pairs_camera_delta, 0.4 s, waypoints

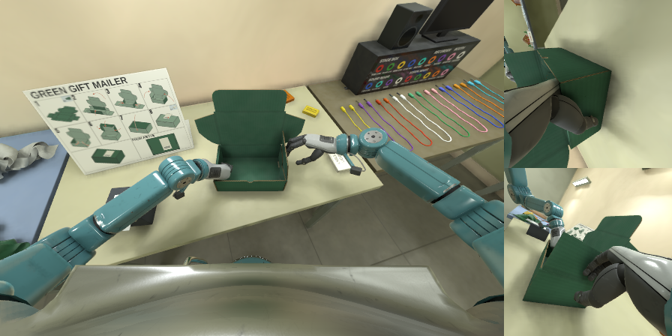R 146 -36 583, -55 45 70, -76 -61 -22, 35, tips 15 22 124, 21 73 125, 4 72 125. L -121 -5 641, -14 -25 96, -97 -16 -18, 3, tips 14 -36 124, 16 -55 125, 5 -53 123. Base. Head 0 57. Camera 566, 0 -54 -84

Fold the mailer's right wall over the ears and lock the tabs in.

R: position x=-23 y=-5 z=+5 rotation rx=+9.2 ry=-8.6 rz=-11.3 grip=+9 thumb thumb_x=+0 thumb_y=-4 thumb_z=+0 index index_x=+0 index_y=+7 index_z=+0 middle middle_x=+0 middle_y=+4 middle_z=+0 | L: position x=-2 y=+4 z=+9 rotation rx=+0.0 ry=-1.3 rz=-0.2 grip=-3 thumb thumb_x=+5 thumb_y=-29 thumb_z=-13 index index_x=+4 index_y=+18 index_z=-8 middle middle_x=+0 middle_y=+4 middle_z=-2 | base forward=+0 left=+0 turn_left=+0.0
